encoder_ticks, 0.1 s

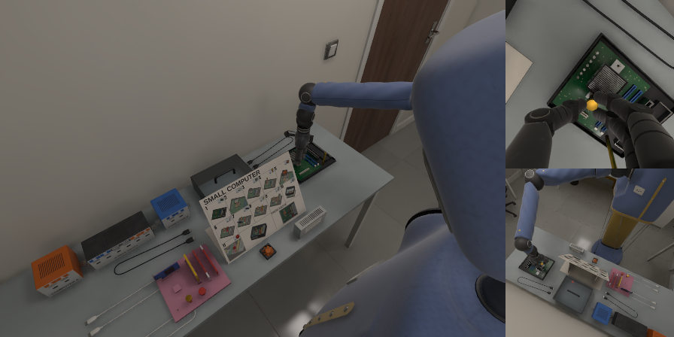R joints 65 62 -82 83 -74 -10 168, 730 -589 78, 0 0 -100, 52 -85 0, 10, tips 0 -16 177, 15 15 178, -15 16 178. Torso joints 854. Base. Camera 135 196 1065, 52 -42 -74, -65 -76 -3
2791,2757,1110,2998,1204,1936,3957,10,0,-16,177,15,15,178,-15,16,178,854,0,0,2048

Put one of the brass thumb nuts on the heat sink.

2812,2760,1082,3001,1210,1947,3825,12,0,-18,177,15,17,178,-15,18,178,855,0,0,2048
